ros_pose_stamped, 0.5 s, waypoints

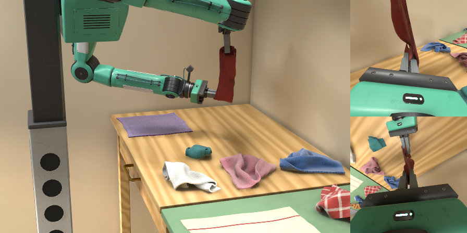R 578 111 501, 7 -6 -100, 47 88 -2, 6. L 565 113 317, 88 -46 -10, -47 -83 -29, 4. Base. Camera -136 -1748 846, 25 92 -30, 97 -26 0
right_pose: {position: {x: 0.5784, y: 0.1113, z: 0.5005}, orientation: {x: 0.242, y: 0.969, z: -0.021, w: 0.042}}
right_gripper: {position: 0.0063}
left_pose: {position: {x: 0.5651, y: 0.1131, z: 0.3174}, orientation: {x: 0.687, y: -0.282, z: 0.667, w: 0.064}}
left_gripper: {position: 0.0039}
base: {forward: 0.0000, left: 0.0000, turn_left: 0.000}

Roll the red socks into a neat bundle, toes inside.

right_pose: {position: {x: 0.5784, y: 0.1113, z: 0.4945}, orientation: {x: 0.243, y: 0.970, z: -0.018, w: 0.028}}
right_gripper: {position: 0.0054}
left_pose: {position: {x: 0.5645, y: 0.1134, z: 0.3170}, orientation: {x: 0.627, y: -0.396, z: 0.669, w: -0.051}}
left_gripper: {position: 0.0028}
base: {forward: 0.0000, left: 0.0002, turn_left: 0.000}
